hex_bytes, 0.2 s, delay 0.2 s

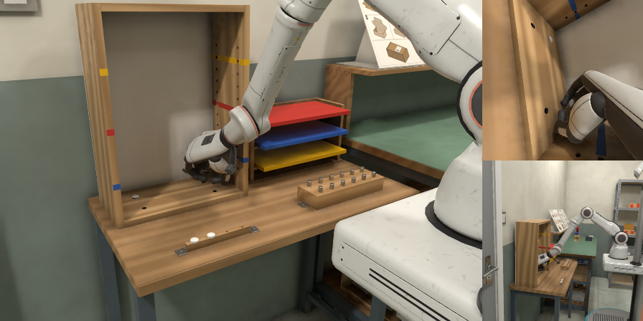R -88 463 1073, 9 87 49, -95 -8 31, 1, tips 25 50 153, 26 83 154, 9 62 92, -14 58 82, -31 59 74. Base. Camera 480, 0 35 94, 100 0 0

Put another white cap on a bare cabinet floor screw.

7E080D7BA800800800ED4800800800800800800800800800800800800800800800800800800
